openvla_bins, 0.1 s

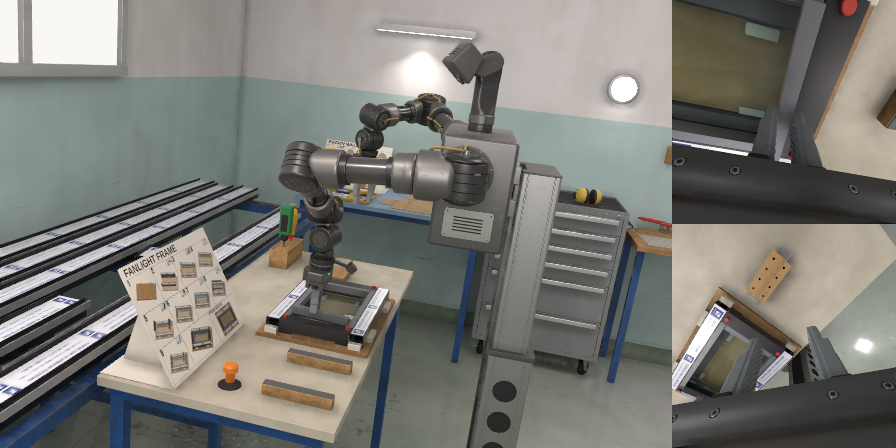R 92 -83 2209, -10 96 25, 79 -8 61, 50. L -59 235 1809, -15 95 26, -26 21 -94, 15. Base. Camera 1593, 11 -96 -25

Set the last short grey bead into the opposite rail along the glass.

128 128 128 128 128 128 116 127 130 128 128 128 126 1 128 128 128
